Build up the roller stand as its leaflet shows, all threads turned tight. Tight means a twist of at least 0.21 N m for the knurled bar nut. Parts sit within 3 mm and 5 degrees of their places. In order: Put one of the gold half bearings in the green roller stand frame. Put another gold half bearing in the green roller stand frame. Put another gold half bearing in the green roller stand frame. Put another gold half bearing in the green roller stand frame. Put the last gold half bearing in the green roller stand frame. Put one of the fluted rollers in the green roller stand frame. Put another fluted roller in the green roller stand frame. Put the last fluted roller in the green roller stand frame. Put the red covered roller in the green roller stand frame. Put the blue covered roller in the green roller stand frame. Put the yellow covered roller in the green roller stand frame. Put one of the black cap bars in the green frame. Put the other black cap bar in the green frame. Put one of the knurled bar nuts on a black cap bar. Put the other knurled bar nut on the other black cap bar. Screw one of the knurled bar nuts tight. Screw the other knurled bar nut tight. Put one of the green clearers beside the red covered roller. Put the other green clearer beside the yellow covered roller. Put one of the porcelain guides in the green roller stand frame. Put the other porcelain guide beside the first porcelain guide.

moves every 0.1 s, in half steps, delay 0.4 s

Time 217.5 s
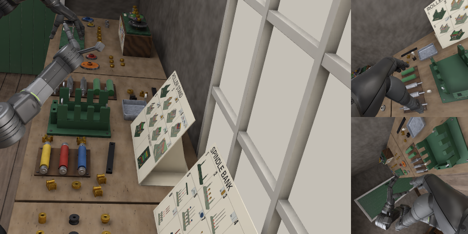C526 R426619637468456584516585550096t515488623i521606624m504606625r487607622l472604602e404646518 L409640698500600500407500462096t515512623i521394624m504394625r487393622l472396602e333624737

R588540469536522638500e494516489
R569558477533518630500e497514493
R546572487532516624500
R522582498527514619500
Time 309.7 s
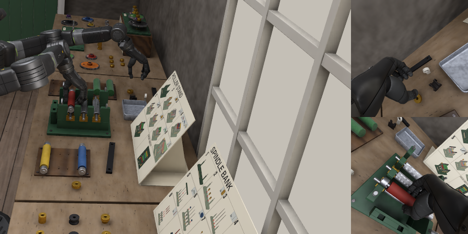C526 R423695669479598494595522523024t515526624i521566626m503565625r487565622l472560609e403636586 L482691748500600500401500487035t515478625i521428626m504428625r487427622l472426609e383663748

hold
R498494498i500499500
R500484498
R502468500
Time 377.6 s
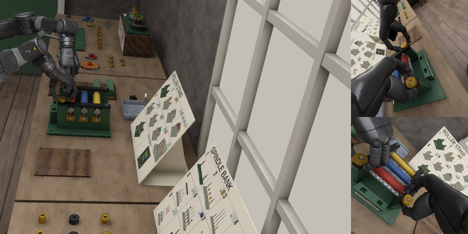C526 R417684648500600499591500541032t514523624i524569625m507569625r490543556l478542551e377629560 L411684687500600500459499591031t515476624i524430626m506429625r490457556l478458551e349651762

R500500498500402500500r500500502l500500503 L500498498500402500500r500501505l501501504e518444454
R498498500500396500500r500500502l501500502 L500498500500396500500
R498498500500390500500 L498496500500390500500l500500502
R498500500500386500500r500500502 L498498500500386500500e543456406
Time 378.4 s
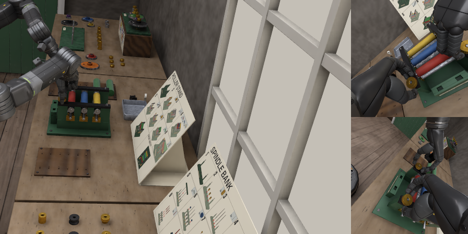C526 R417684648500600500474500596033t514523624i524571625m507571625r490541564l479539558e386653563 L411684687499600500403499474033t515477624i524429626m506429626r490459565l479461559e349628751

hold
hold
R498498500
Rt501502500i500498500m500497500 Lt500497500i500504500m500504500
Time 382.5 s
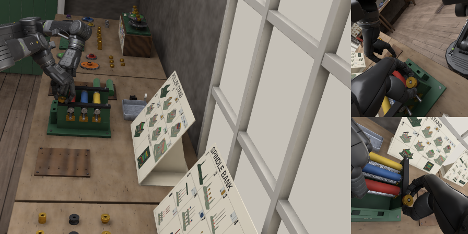C526 R417684648500600500600500491027t515525624i524566625m506567625r490543556l478542551e379622575 L411684687499600500510500600027t515474624i524432626m506433625r490457556l478459551e358654752

R500496498502406500500m500501500r500499505l501498505 L498498498498406500500r500503504l500501503e475438497
R500498498500408500500r500499503e522580488 L498498498498408500500t499500500r500503504l501502505
R500498500500408500500r500500502l500500502 L498498500500408500500r500501506l500501503
R500500498500404500500r500500502l500500502 L498496498500404500500l500500503
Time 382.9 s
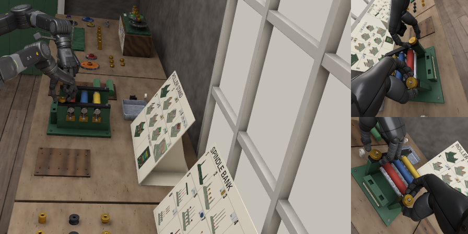C526 R417684648500600499578501563032t515523624i524569625m506570625r490542557l478541551e377632558 L411684687500600501437499578032t516477624i524429626m506430625r490457557l478458552e346645763

R498500498500400500500r500500502 L498500498500398502500l500500502
R498498500500394500500r500500502 L500496498500392500500r500500502
R498498502500388500500r500500502l501500502 L500496500500388500500r500500501e541456405
R498498502500384498500r500500502e538510603 L498498500500386500500l501500501
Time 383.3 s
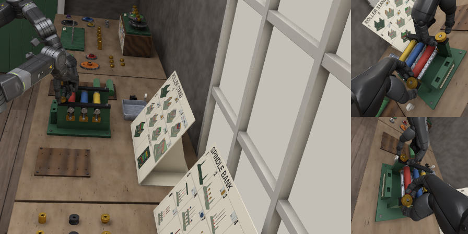C526 R417684648500600499522500598033t515523624i524570625m506570625r490541561l478539556e381646554 L411684687499600500403499522033t515477624i524429626m506430625r490460563l478460556e343632760

R496498501500408498500r500500502l500500502 L496498501502408502500
R496496501500452500500l500500501 L496496499502452502500
Rr500499501 Ll500501501
hold
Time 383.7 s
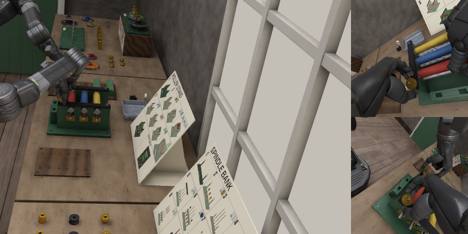C526 R417684648500600500448500585033t515523624i524570625m506570625r490541564l479539558e388654567 L411684686500600499415499448033t515477624i524429626m506430625r490460566l478460558e350623745

hold
hold
Rt500502500i500499500m500498500 Lt500497500i500505500m500503500
Rt500505500i500497500m500496500 Lt500495500i500507500m500505500
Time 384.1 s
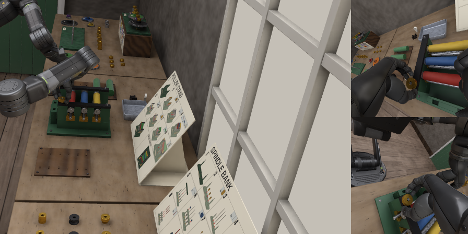C526 R417684648500600501424499565033t515523624i524570625m506570625r490540566l479539559e392655578 L411684686500600500435500424033t515477624i524429626m506430625r490460566l479461559e354620734

Ri500497500m500496500 Lt500495500m500505500
Rt500504500i500496500m500496500 Lt500497499i499503499m500501499
Rt500499500i500497500 Lt501488497i499506498m500504498r500499498l500499498
Rt501506499i500499500m500498499 Lt502480493i498510496m500509496r500500497l501500497
Rt502520494i499493498m500492497r500500497l500501498 Lt502477492i499511496m500510496r500500497l501499497
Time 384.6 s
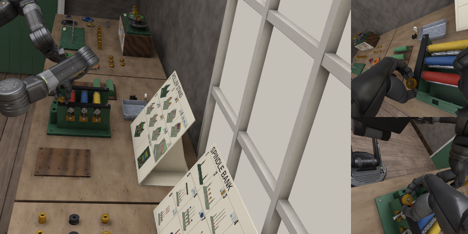C526 R417684648500600500424500565029t515525624i524569625m506569625r490540566l479539559e391654578 L411684686499600500435500424027t515475624i524433626m506432625r490460566l479461560e354620734

Rt504532488i498487496m500487494l501500497 Lr500500497l501499497
R496498501500508498500t503529489r500500497l501500497 L498496502500506500500t502476492i498512496m499511496r500500497
R496498501500546498500t503527490i498487496m499486495r500500497l501501498e490496457 L498496502498546498500r500500497l500500498
R496496501500588498500t503525491i498488496m499487495r500500497l501500498 L498498502498590498500t502477493i498511497m500510497r500500497l500500498e466518580
R496496501500612500500t503523492i498489497m499489496r500500497l500500498 L498498502498612498500t502479493i499510497m500508497l500500498
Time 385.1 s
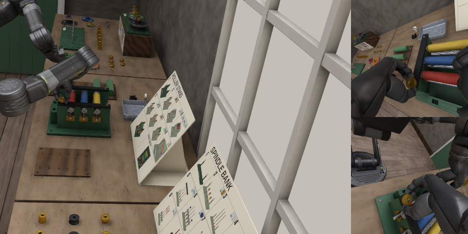C526 R417684648500600500424500565024t515528624i524566625m506565625r490540565l479539559e391654578 L411684686499600500435499424022t515472624i524436625m506435624r490460563l479461557e354620734

R498498502502616500500t503520494i498491498m500490497r500500497l500500498e459478412 L498496500500616500500t501480494i499509497r500499498l500499498
R498496502502610500500t502518495i499493498m500492497l500500498e459460433 L498498502500610498500t501483495i499508498m500506498r500499498l500499498
R498496502502602500500t501516495m501493497r500501498l500501498e463448454 L498498502498602498500t501485496i499507498
R498498502502596500500t501514496i499494498m500494498r500501498l500501498 L498498502498596498500t500486496i499506498m500505498r499499499l500499499
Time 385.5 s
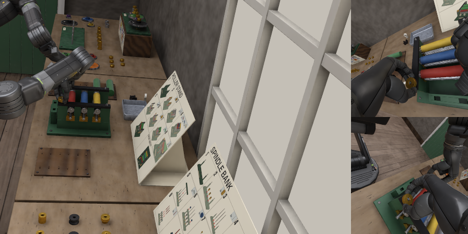C526 R417684648501600499448501585022t515529624i524565625m506565625r490540561l479540556e389653569 L411684686499600499415499448021t515472624i523436625m506435624r490460560l479460554e351621742

R498498500502594500500t501513497i499496499m500495498 L500498500498596498500t500487496m500505498
R498496500502594500500r499501499l500501499e486444511 L500496500498596498500r500499499e518580521
R498498502502596500500t502516496i499494499m500493498 L500496502498596498500t500485496i499507498m500506498r500498499
R498498502500596500500r500501499 L500498502498596498500t500481494i498509497m500508497
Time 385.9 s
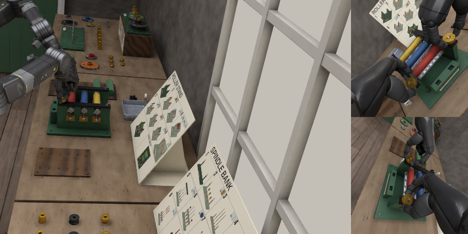C526 R417684648501600499524501597022t515528624i524565625m506565625r490540558l479540553e381646555 L411684686499600500403499523022t516472624i524436625m506435625r490459557l478459552e344631759

R498498502500604500500r500502499e510446571 L500498500498604498500t500479494i498510497
R500498502500612500500t502514496i499495498m500494497 L500496500498612500500t500480494
R500498500500616500500t502513497m500494498e512452606 L500496500498616500500
R498498500500614500500t503512497i499496499e505454613 L500498500498614500500t499482494
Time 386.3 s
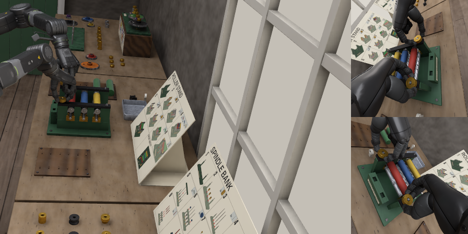C526 R417684648500600500579500561023t514528624i524566625m506565625r490541557l478541551e378635556 L411684686499600500439499579022t516473624i524436625m506435625r490458556l478458551e346646764

R498496500500584500500t503514496m500494498 L500496498498584500500t499483495
R498496500498540500500t503516496i499495499 L500496498500540500500t499484495i499510497m500508497
Rt503515496 Lm500507497
R498498500500502500500 L498496498500502500500t499485496
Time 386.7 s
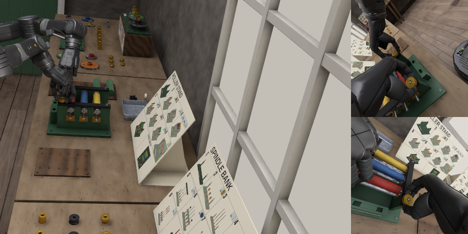C526 R417684648500600500599500489023t514527624i523565625m506565625r490543556l478542551e380625572 L411684687499600500512500599021t516471624i524435625m506435625r490457556l478458551e357654754

Rt503514496 Li498509498
hold
Rt503512497i500495499m500494498 Lt499487496i498508498m500506498
R500498500498498500500t501505499i500498500m500497499 L500498498500498498500t500494499i499504499m500503499
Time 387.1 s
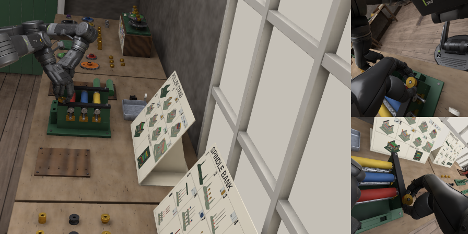C526 R417684648501600500588499453023t514528624i523566625m506565625r490543556l478542551e380621583 L411684687499600500548501588022t516471624i525435625m506434625r490457556l478458551e363655745

R500498500498492500500t500499500i499500500m500501500 L498498498500492498500t500501500i501500500m500499500
R500498500500462502500i499501500e496504468 L498498500500460500500i500499500
R498498500500420502500t500499500i500502500m500502500 L500498500502420500500t500501500i500498500m500498500
R496498499498394500500t500499500i500503500m500502500 L498498500502394500500t500502500i500498500m500498500e439482577
R497498496498386500500t500498500i500504500m500503500 L498496498500386500500t500503500i500498499m500497500
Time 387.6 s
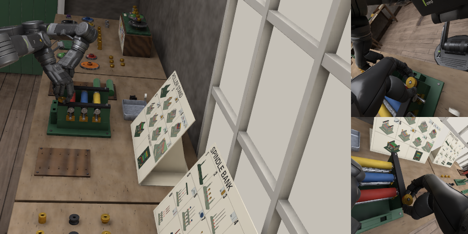C526 R417684648501600500588499453023t514527624i524566625m506565625r490543556l478542551e380621583 L411684686499600499547501588022t515472624i524435626m506434625r490457556l478458551e363655745

R497498496500390500500t500498500i500502500e491554410 L498496498498390500500i500498499m500498500
R500500498500396500500m500502500r500499502l500499501 L498498498498398498500m500499500e451450534
R500498500500402502500r500497503l500499504 L498498498498404498500i499498500r500501502l500500502
R498498498500404502500t501500500r500499505l500499503 L498496500498406500500r500502506l501502505
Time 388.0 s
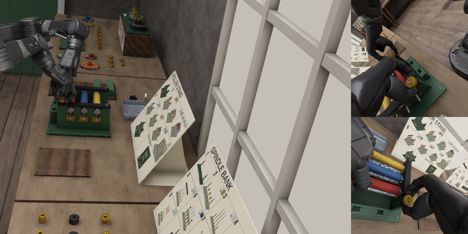C526 R417684648501600499600499499028t514525625i523568625m506568625r490543556l478542551e378624571 L411684687500600501501499600027t515474624i525432626m506432625r490457556l478458551e355654756

R498498498502406500500t501500500i501501500r500499503l501499505e519570482 L498498500498406502500t500501500m500499500r500501504l501503504e491442483
R500498500502406500500r500500502e529580503 L498498498500404502500r500503504l501502504
R500498498500404500500r500500502l501499504 L498498498500402500500r500502504l500500503
R498498498498396500500r500500502 L500496498500396500500
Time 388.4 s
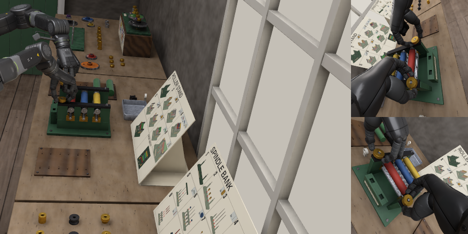C526 R417684648501600498574501568032t514523624i523570625m506570625r490542558l478541553e377634556 L411684686500600500433500574031t515476624i525430625m506430625r490457556l478458552e345644764

R498498500498390500500r500500502 L498496500500390500500l500500502e539448417
R498500502500386500500r500500502l500500501 L498498500500386502500r500499502
R498498502500384500500r500500502 L498498498500384502500e543458394
R496500501500410500500r500500502 L498500498502410502500
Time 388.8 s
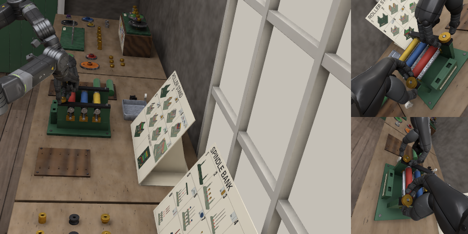C526 R417684648501600499514501599033t515523624i524571625m506570625r490541562l479539558e382649556 L411684686500600499401500514033t515477624i524429625m506429625r490461563l479461557e345632758

R496496501500454500500 L498496498502454500500e513482451
hold
L494496501500498500500
L496498501
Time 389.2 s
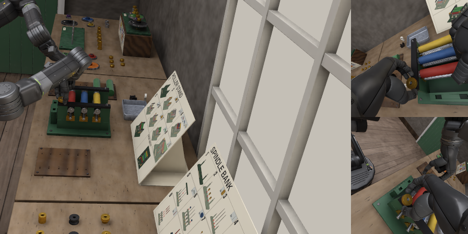C526 R417684648501600500439501579033t515523624i524571625m506570625r490541564l479539560e390654572 L411684687500600499421499439033t515477624i524429625m506429625r490460566l478461559e353623740

hold
Rt500505500i500495500m500495500 Lt500496500i500503500m500504500
hold
R498498500t500505500i500495500m500495500 Lt500496500i500504500m500504500
